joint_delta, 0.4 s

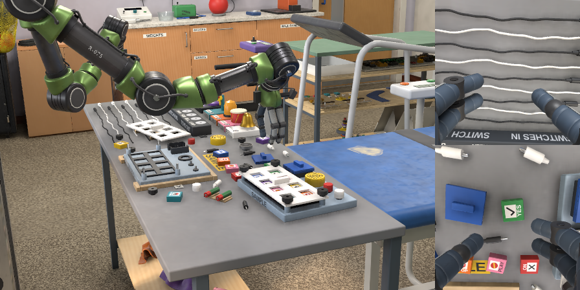R joints 7 41 66 42 -112 91, 684 -225 900, 0 0 -100, 12 -99 0, 50, tips 0 -34 145, 12 33 147, -12 33 147. L joints 42 11 121 -28 -100 -147, 375 550 934, 0 0 -100, 3 100 0, 50, tips 0 34 145, 12 -33 146, -12 -33 146. Torso joints 577. Base. Camera 69 -1721 1387, 28 91 -30, 95 -30 -3

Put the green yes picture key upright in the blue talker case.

R506508413481552436501t500500500i500500500m500500500 L500500500500500500501t500500500i500499500m500499500 B500500500
